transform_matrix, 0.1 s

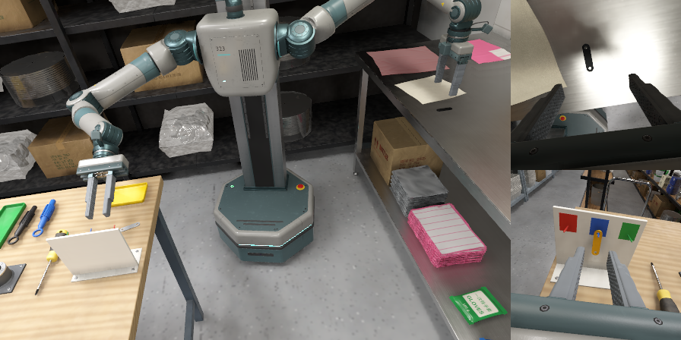R 818 -271 124, 91 21 -35, 23 -97 0, 35. L 139 761 111, 0 0 -100, 98 20 0, 99. Base. Camera 1381 311 736, -76 -18 -63, -14 98 -12
right matrix: 0.338 0.230 0.913 0.818 0.082 -0.973 0.215 -0.271 0.938 0.002 -0.348 0.124; gripper: 0.035
left matrix: -0.204 0.979 0.000 0.139 0.979 0.204 -0.004 0.761 -0.004 -0.001 -1.000 0.111; gripper: 0.099
base: 0.000 0.000 0.000

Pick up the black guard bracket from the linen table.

right matrix: 0.337 0.229 0.913 0.818 0.081 -0.973 0.214 -0.271 0.938 0.002 -0.347 0.124
left matrix: -0.218 0.976 0.000 0.136 0.976 0.218 -0.002 0.764 -0.002 -0.001 -1.000 0.109
